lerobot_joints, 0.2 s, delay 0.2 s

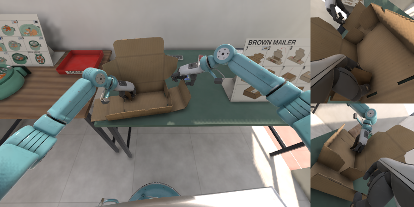R joints 68 41 -56 80 93 -59 -52, 597 -179 92, 18 11 -98, 28 95 15, 23, tips 18 20 106, 16 74 108, 6 44 75. L joints 55 21 -44 79 57 -65 -38, 597 98 16, 17 6 -98, -37 93 0, 0, tips 17 -38 122, 23 -54 118, 4 -50 112. Torso joints 248. Base. Camera 163 -7 511, 60 -5 -80, -9 -100 0
{"right_j1.pos": 68.1, "right_j2.pos": 41.2, "right_j3.pos": -55.7, "right_j4.pos": 80.4, "right_j5.pos": 93.0, "right_j6.pos": -59.2, "right_j7.pos": -51.5, "right_grip.pos": 24, "right_thumb_x.pos": 17.5, "right_thumb_y.pos": 20.2, "right_thumb_z.pos": 106.4, "right_index_x.pos": 16.3, "right_index_y.pos": 73.9, "right_index_z.pos": 108.0, "right_middle_x.pos": 6.2, "right_middle_y.pos": 43.6, "right_middle_z.pos": 74.7, "left_j1.pos": 55.3, "left_j2.pos": 21.2, "left_j3.pos": -43.7, "left_j4.pos": 78.7, "left_j5.pos": 56.8, "left_j6.pos": -65.3, "left_j7.pos": -38.2, "left_grip.pos": 0, "left_thumb_x.pos": 16.8, "left_thumb_y.pos": -37.6, "left_thumb_z.pos": 121.7, "left_index_x.pos": 22.6, "left_index_y.pos": -54.1, "left_index_z.pos": 118.4, "left_middle_x.pos": 3.9, "left_middle_y.pos": -49.8, "left_middle_z.pos": 112.1, "t1.pos": 247.7, "forward.pos": 0.0, "left.pos": 0.0, "turn_left.pos": 0.0}

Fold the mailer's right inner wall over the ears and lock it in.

{"right_j1.pos": 70.9, "right_j2.pos": 38.5, "right_j3.pos": -56.9, "right_j4.pos": 80.9, "right_j5.pos": 91.1, "right_j6.pos": -61.3, "right_j7.pos": -48.5, "right_grip.pos": 24, "right_thumb_x.pos": 15.9, "right_thumb_y.pos": 20.3, "right_thumb_z.pos": 106.4, "right_index_x.pos": 16.3, "right_index_y.pos": 73.7, "right_index_z.pos": 108.0, "right_middle_x.pos": 6.2, "right_middle_y.pos": 43.6, "right_middle_z.pos": 74.8, "left_j1.pos": 54.4, "left_j2.pos": 20.7, "left_j3.pos": -44.0, "left_j4.pos": 76.3, "left_j5.pos": 57.1, "left_j6.pos": -63.6, "left_j7.pos": -40.1, "left_grip.pos": 0, "left_thumb_x.pos": 16.1, "left_thumb_y.pos": -42.1, "left_thumb_z.pos": 121.1, "left_index_x.pos": 21.5, "left_index_y.pos": -51.6, "left_index_z.pos": 117.5, "left_middle_x.pos": 4.0, "left_middle_y.pos": -49.1, "left_middle_z.pos": 111.7, "t1.pos": 246.8, "forward.pos": 0.0, "left.pos": 0.0, "turn_left.pos": 0.0}
